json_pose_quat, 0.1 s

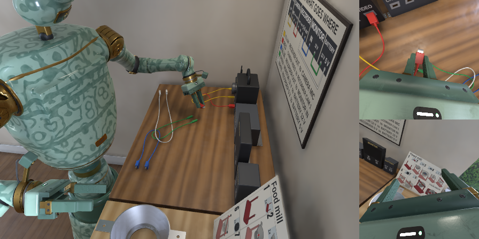R 417 -272 1167, 87 49 -9, 44 -65 62, 110. L 355 460 932, 46 -14 -88, -30 -95 -1, 20. Base. Camera 744 -469 1632, -38 69 -62, 89 46 -3
{"right": {"position": [0.417, -0.272, 1.167], "rotation": [0.052, 0.613, 0.413, 0.671], "gripper": 0.110}, "left": {"position": [0.355, 0.460, 0.932], "rotation": [0.033, 0.958, -0.146, 0.244], "gripper": 0.020}, "base": [0.000, 0.000, 0.000]}

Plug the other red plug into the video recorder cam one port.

{"left": {"position": [0.395, 0.467, 0.920], "rotation": [-0.009, 0.969, -0.005, 0.248], "gripper": 0.000}}
